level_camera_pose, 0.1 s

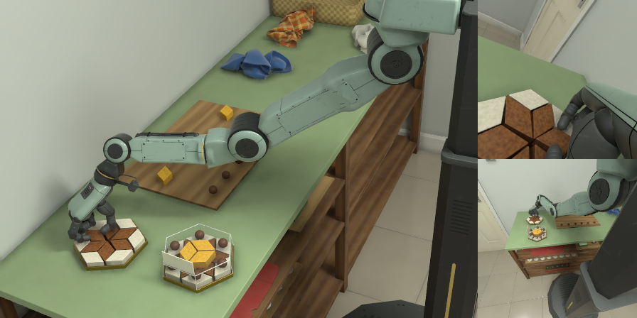R -485 1192 1348, 0 100 0, -87 0 -49, 15, tips 23 32 129, 23 79 130, 8 54 78, -13 50 69. Base. Camera 1996, -5 58 81, 100 8 0
R379798587500600500413500451015t500500500i500500500m500500500r500500500 B500500500

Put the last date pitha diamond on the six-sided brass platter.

R379798587500600500413500451016t500499500i500501500
